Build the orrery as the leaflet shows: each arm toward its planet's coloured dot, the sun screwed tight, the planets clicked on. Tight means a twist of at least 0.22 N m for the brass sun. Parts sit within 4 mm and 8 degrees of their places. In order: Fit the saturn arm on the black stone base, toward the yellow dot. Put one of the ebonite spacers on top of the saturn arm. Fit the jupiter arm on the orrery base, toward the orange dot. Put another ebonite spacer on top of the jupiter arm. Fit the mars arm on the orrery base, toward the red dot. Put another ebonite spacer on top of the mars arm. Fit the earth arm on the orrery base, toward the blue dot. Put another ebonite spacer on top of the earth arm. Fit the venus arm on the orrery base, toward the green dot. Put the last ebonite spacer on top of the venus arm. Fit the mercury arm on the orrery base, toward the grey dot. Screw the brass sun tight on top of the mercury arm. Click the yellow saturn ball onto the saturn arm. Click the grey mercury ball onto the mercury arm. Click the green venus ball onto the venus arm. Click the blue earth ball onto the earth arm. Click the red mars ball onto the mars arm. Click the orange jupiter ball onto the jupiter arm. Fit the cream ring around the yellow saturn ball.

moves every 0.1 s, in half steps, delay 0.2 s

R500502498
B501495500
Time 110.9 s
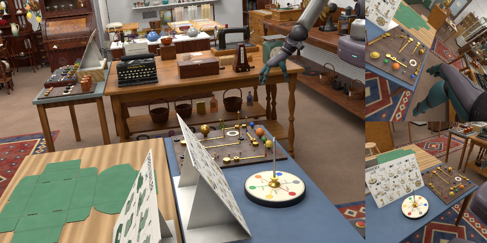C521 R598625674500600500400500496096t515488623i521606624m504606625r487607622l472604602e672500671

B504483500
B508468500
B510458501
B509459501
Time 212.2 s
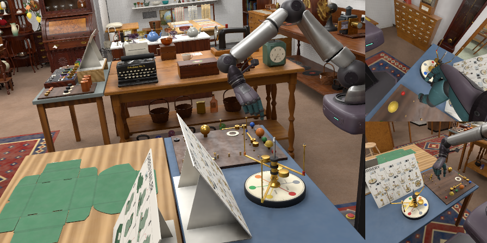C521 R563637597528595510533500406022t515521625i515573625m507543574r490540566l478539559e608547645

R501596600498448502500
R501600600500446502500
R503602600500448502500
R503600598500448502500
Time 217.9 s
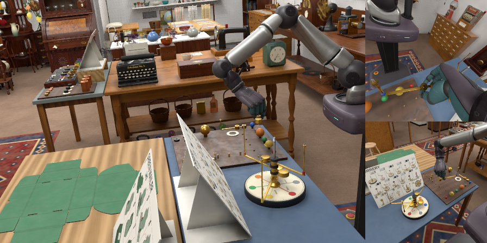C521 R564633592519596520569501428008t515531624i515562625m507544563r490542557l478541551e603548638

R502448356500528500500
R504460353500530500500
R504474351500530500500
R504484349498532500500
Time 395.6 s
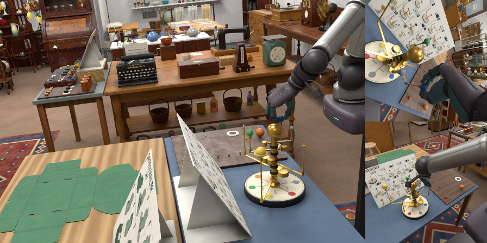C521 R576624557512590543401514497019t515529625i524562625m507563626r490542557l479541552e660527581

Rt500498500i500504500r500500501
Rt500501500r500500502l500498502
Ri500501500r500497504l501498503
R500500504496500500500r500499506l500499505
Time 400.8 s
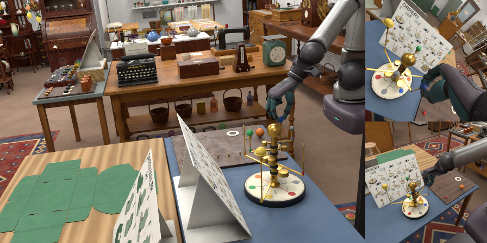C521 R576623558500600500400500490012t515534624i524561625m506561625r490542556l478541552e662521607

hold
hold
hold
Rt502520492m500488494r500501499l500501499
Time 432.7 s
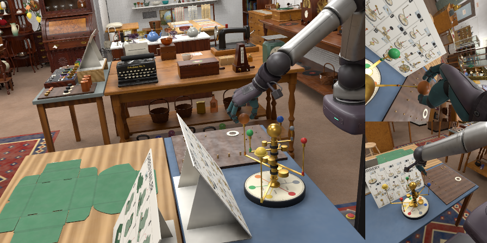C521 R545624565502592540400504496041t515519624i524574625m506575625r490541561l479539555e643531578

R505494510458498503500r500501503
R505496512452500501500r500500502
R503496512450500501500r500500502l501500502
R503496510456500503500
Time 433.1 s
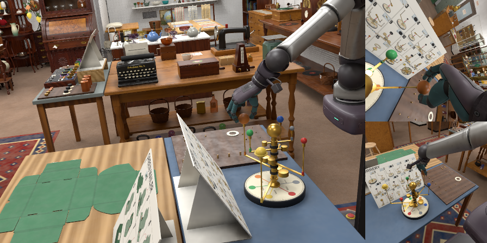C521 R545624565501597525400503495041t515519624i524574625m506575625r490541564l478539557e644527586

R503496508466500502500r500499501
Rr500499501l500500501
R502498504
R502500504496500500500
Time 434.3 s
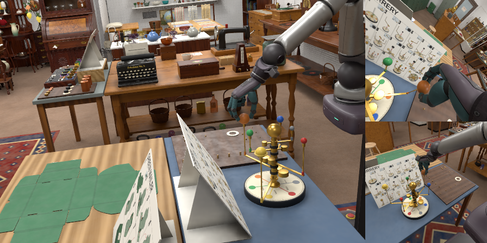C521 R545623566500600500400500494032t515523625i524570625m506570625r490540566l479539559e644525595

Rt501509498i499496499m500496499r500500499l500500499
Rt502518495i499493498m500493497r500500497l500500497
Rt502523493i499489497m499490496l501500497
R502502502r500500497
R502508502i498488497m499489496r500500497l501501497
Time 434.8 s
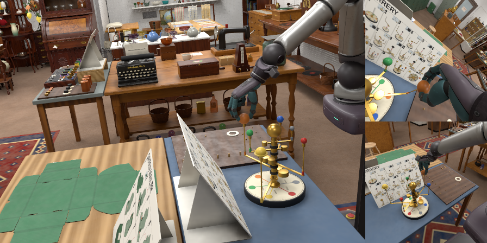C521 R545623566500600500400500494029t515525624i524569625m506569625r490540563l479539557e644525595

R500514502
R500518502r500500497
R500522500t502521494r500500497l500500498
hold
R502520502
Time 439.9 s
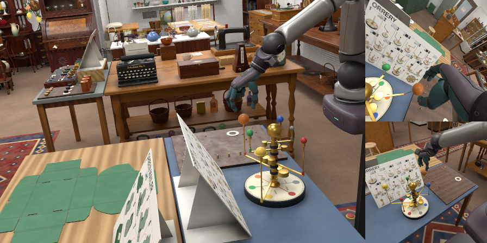C521 R545614566500600500400500495049t515515624i524579626m506579625r490541566l479539560e647524598

Ri500501500m500499500
Rt500494501i498508501m499489495
Rt500484501i495518501m499474480
Rt500477500i494520500m500468462
Rt501479498i494518497m501477458
Ri496510497m501490470
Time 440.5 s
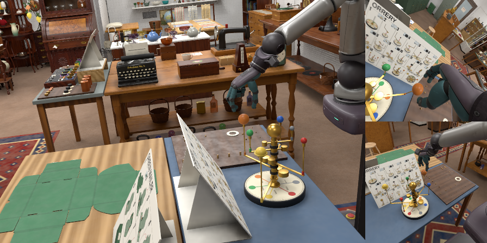C521 R545614566500600500400500494057t514504625i521592627m505560613r490541566l479539560e647524598

hold
Rm500500495
hold
R503508514500496500500t499511501i499489501
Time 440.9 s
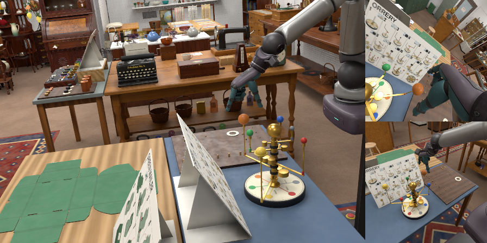C521 R545614566500600500400500494072t515488623i516606624m506543575r490541566l479539560e647524598

R502520534500486500500
R502534560500478500500t500513500i500487500
R501546578498470500500t500510496i500490494
R502550588498466502500t500507497i500493495
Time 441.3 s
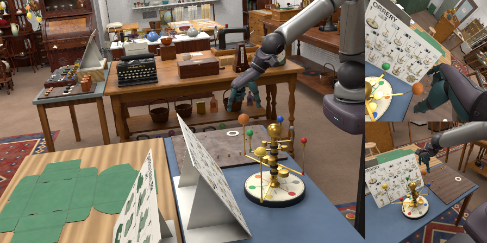C521 R545616569501600500401501489055t515499624i515594625m506544574r490541566l479539560e647523600

R502552590498466502500t500506494i500496495
R502550588500466502500t500505501i500496501m500500499l500500499
R500550586500466502500t500499500i500499498m500499500l501500500
R500552590500464502500t500501498i500499500
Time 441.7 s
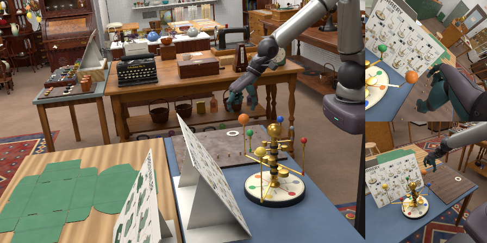C521 R545623581501600499404500474042t515508620i515586619m506544574r490541566l479539560e643523608

R501556596500462500500t499500496i500501498m500500501
R501560606500460500500t500500497i500501499
R502566614500456500500
R500570620498452502500t500500499
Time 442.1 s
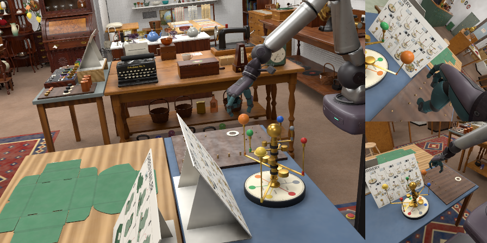C521 R545631595501600500410501456040t515509618i515584619m506543575r490541566l479539559e635525618

R501572624498450502500
R501572624498450502500
R503574624500452502500
R503574624500452502500
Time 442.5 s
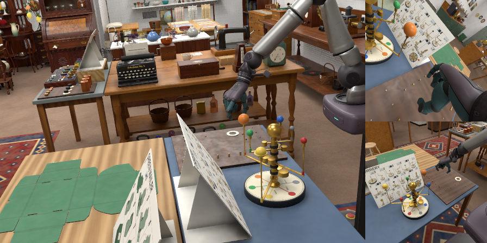C521 R545642613501600499424500435041t515509617i515585618m506544575r490541566l479539559e626531634

R503576624500452500500e444566584
R503574624500450500500e445574580
R503574624500450500500e447578576
R504574622500452500500
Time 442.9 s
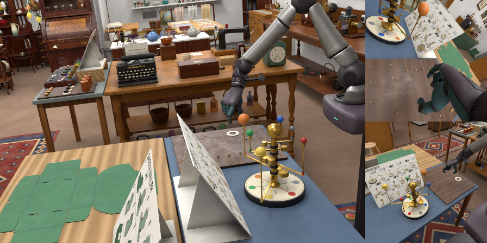C521 R545653632500600499444500417040t515509617i515585618m506544575r490541566l479539559e617541648

R504574620500452500500
R503570604500460500500
R503560578500470500500
R501544548500482500500
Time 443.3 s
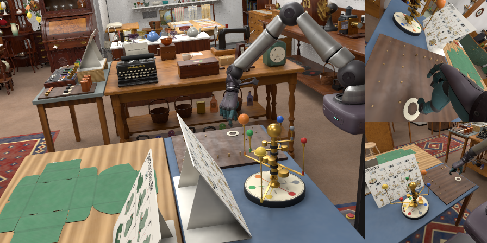C521 R545666653500600499470499405040t515509617i515585618m506544575r490541566l479539559e610555660

R502526524
hold
R502506502502498500500
hold
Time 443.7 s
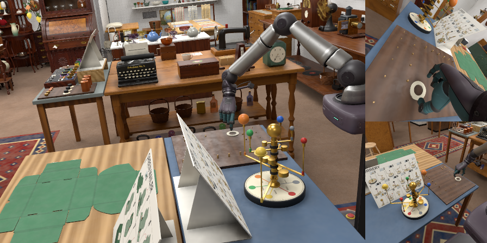C521 R545671659500600499478499403040t515509617i515585618m506544575r490541566l479539559e607561663

hold
hold
R502500498
hold
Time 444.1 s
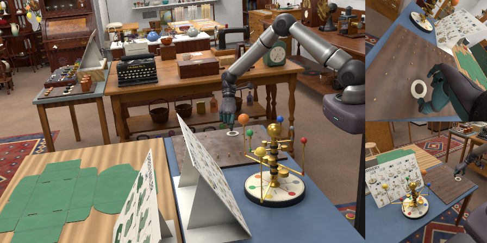C521 R545671659500600500478500402040t515509617i515585618m506544575r490541566l479539559e607561663

R502500494
hold
hold
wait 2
R502518500
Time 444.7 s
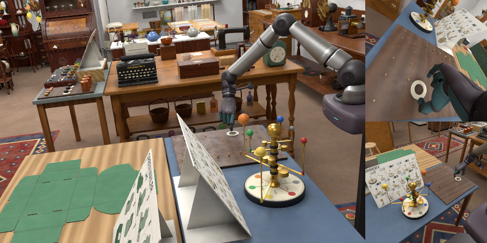C521 R545671659500600500478500402040t515509617i515585618m506544575r490541566l479539559e607561663

R502536500
R502550500
R502550500
R502536500
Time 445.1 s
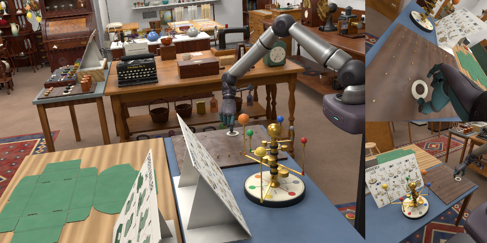C521 R545676659501600500478500402040t515509617i515585618m506544575r490541566l479539559e606563664

R502520498500500502500
hold
hold
Rt500499501
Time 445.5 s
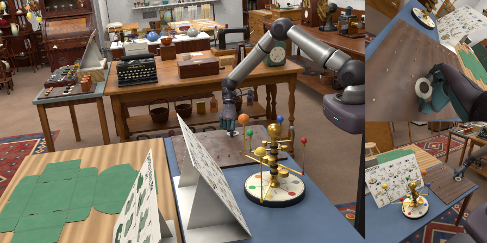C521 R545679659500600500478500402041t515509616i515585618m506544575r490541566l479539559e605566665

hold
Rt500502497i500496493
R502508500t500505492i500495492
R502510500i500496493
R502510500t501505493i501496495
R502510500t501504496i501495497
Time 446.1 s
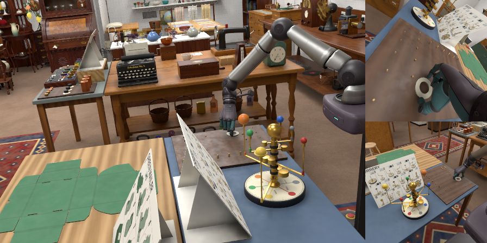C521 R545680659500600500478500402034t515513610i515580610m506544575r490541566l479539559e605566665

Rt501505498
Rt501505499i501495500
Rt501500500i500495500
Rt500499500
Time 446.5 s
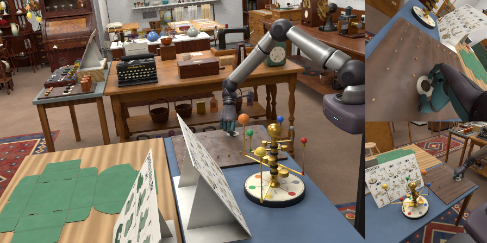C521 R545681659500600500478500402028t516517607i516575607m506544575r490541566l479539559e604567666

Ri501495500
Ri501496501
Ri501496501
R502496498i500496501
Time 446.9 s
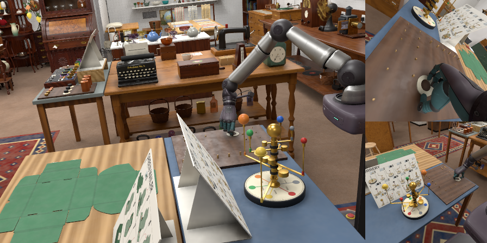C521 R545681659500600499478499402025t516516607i517570607m506544575r490541566l479539559e604567666

R502486498i500495500
R501470490500502500500i500495500
R500450476500506500500i501495500
R501432454500514500500i501495500
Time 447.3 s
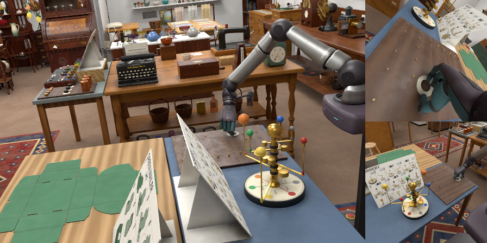C521 R545680659500600500478500402023t516516607i518564608m506544575r490541566l479539559e605566665

R503420428500520500500i501495500e528418448
R504414408500526500500i500495500
R503410396500528500500i500495500
R502410390500530500500i500495500
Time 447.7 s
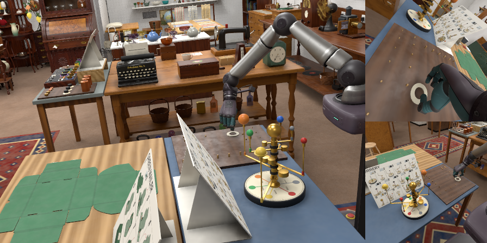C521 R545670652500600499471499404020t516516607i519559608m506544575r490541566l479539559e609555659

R502408390500530500500i501495500
R504408387500532500500t500502500i500499499m500500499
R504408389500532500500t500505499i500497498m500500497r500500498l500501498
R504410389500532500500t501505500i500498500m500500499r500500501l500501500
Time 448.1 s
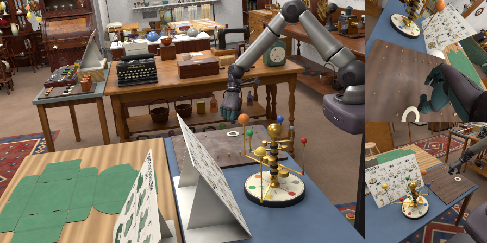C521 R545656635500600500456500410017t516516607i519553608m506543575r490541566l479539559e616541647

R504410389498530500500t501505500m500500501r500500501l500500501
R502410388498530500500t501505500
R502410388500530500500t501505500
R502412388500532500500t501505500
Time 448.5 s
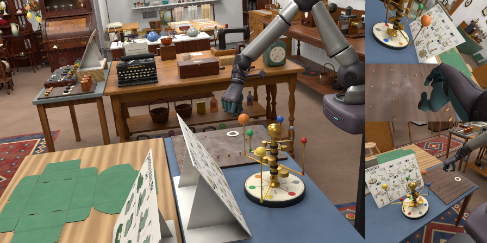C521 R545641617500600500442500419010t517522607i519551608m506543574r490540566l479539560e626531635

R504416385500532500500t500505500
R504420381498534500500t500505500
R504426377498534502500t500505500
R503434375500536502500t500505500
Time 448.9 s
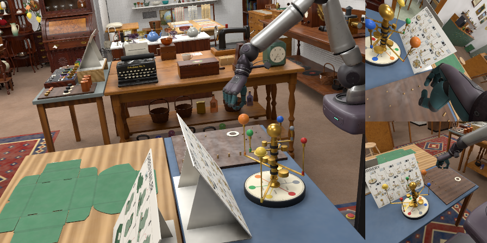C521 R545627600500600500429500430004t517528607i519551608m506543574r490540566l479539560e636525623

R503442375500536502500t500506500
R504452377500534500500t500506499
R502460380498534500500t500505499
R504468381498534500500t500505500
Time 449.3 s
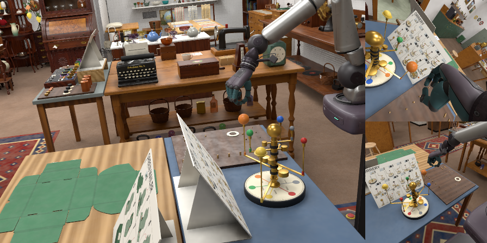C521 R546616578500600500416500446000t517536607i519551608m506543574r490540566l479539560e642523614

R502474382498534502500t500504500
R504482377500536502500t500505500
R503488371500538502500t500501499i500498499r500500499l500500499
R503496363500540502500t501502498i501496498m500500497r500500497l500500498
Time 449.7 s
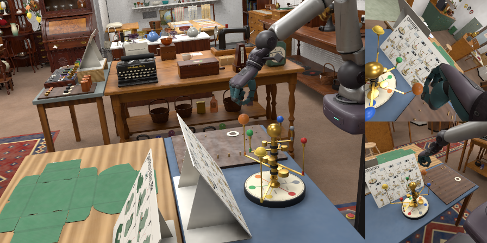C521 R546612562500600500408500460000t517540607i519552609m506543574r490540566l479539560e643523606

R504502359498540502500l500500497
R504506357498540502500m500500497r500500497
R504510359498540500500t500502499m500500497r500500497l500501498
R504510359500542500500i500498498m500500497l500501498
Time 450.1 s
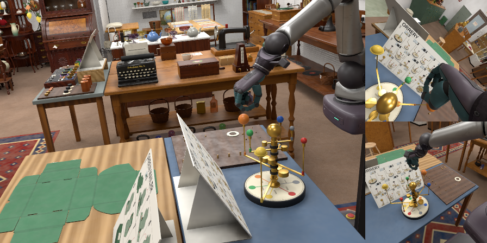C521 R546612540500600500402500480000t518540606i520551608m506544572r490540564l479539558e639526593

R504512359500542500500r500501498
R504512359500540502500
R504512361500540502500
R504516379500534502500
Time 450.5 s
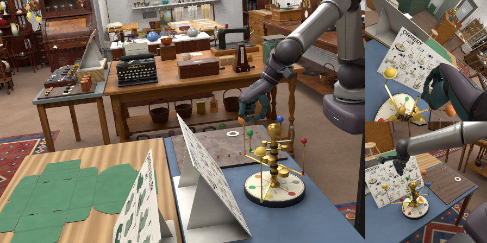C521 R546613518501600500400501502000t517540606i519551608m506544569r490541561l478540555e635534576

R504520408500526500500
R504520444498516500500t500501499i500499499
R504514474
hold
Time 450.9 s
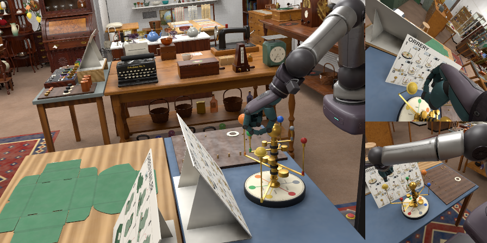C521 R546616499500600500402500521000t517540606i519551608m506544569r490541561l478540555e631545561

hold
hold
hold
hold
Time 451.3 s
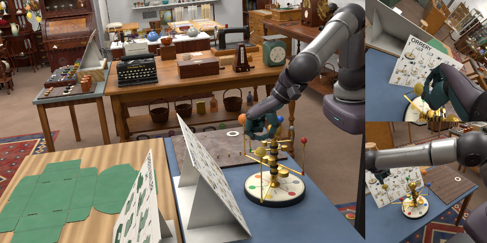C521 R547617497500600500402500522000t517539606i519551608m506544569r490541561l478540555e631546560

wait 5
R502500506
hold
hold
hold
R500500504
Rt500502499
hold
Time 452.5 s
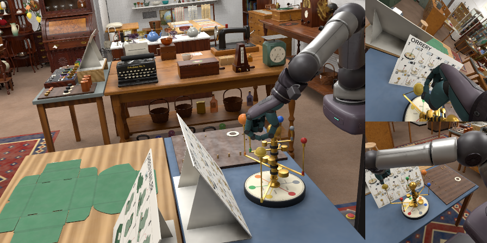C521 R547617498500600500402500522000t517539606i519551608m506544569r490541561l478540555e631546561

R502500504
R504492522500494500500t500497503i500504503r500500501
R503484546500486500500t497484509i497518508m500500502r499500502l500500502
R502480582500474500500t498472511i496531510m500501504r500498503
R502480614500464500500t496474508i496529507m500500505r500498503
R502484638500456500500t499483503m500500504r500499503l500500502
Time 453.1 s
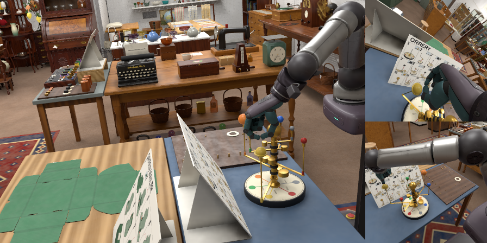C521 R546615503500600500401500516015t515526614i517568616m506544570r490541563l478540557e633542565

R502486648500452502500
R502488652500450502500
R502490652500450500500
R502490650500452500500t501499500l501499501
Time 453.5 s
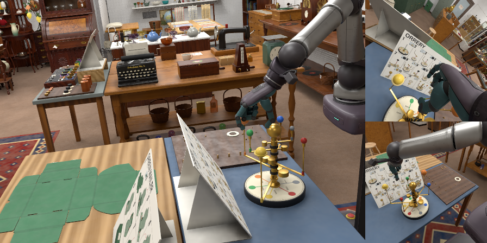C521 R546613522500600500400500495040t514509617i515585618m506544574r490540565l478540559e637530584

R502492646500454500500
R502496638500456502500
R501502630500458502500
R501508624500460502500
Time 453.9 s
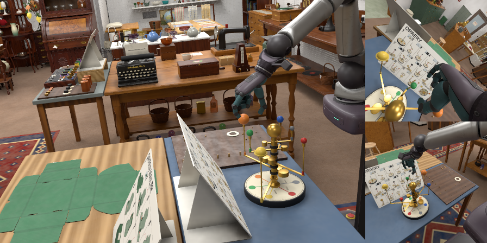C521 R546611544500600500405500470041t515508617i515585618m506544574r490540566l479539560e640524601

R500512620500460500500
R500518620500460500500
R500524622500458500500
R501534628500458500500
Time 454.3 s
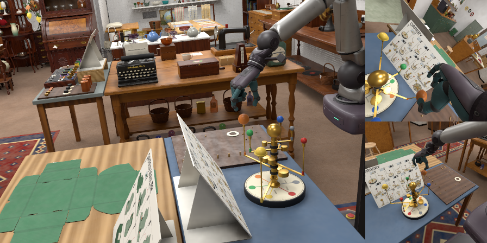C521 R546612564500600500414500450041t515508617i515585618m506544574r490540566l479539560e642523612

R499544636500456500500
R502554638500454500500
R500562638498454502500
R501572634498454502500
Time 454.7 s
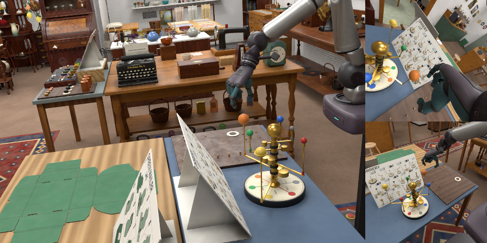C521 R546618583500600500427500432041t515508617i515585618m506544574r490540566l479539560e638524620

R501580632500456502500e437534569
R501586628500458500500
R501588624500460500500
R502592622500460500500
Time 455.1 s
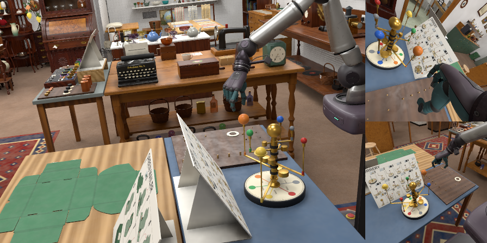C521 R545629604500600500445500416041t515508617i515585618m506544574r490540566l479539560e629529631

R502592622500460500500
R502594622500460500500
R502594620500460500500
R502594620500460500500
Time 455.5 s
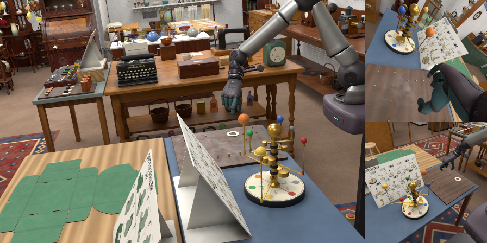C521 R545643623500600499465499406041t515508617i515585618m506544574r490540566l479539560e618538644

R502594620500462500500
R502592620500462500500
R502590616500462500500
R501582596502468500500
